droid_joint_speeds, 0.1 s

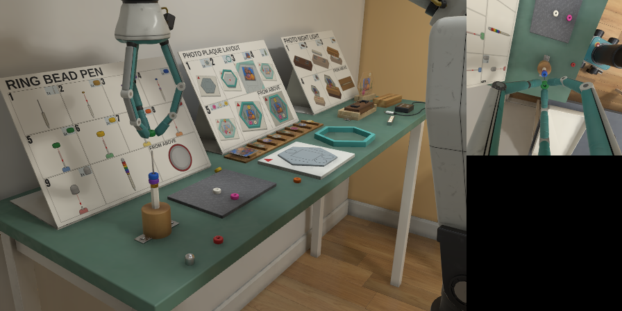R joints 125 -10 -109 64 -53 84 73, 480 236 197, 0 0 -100, -99 11 0, 13, tips 0 -12 199, 12 7 199, -11 7 199. Torso joints 294. Camera -145 643 410, 68 -65 -34, -70 -72 0

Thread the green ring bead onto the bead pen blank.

[0.00, 0.00, 0.00, 0.00, 0.00, 0.00, 0.00, 1.00, 0.000, 0.000, 0.000, 0.000, 0.000, 0.000, 0.000, 0.000, 0.000, 0.000]
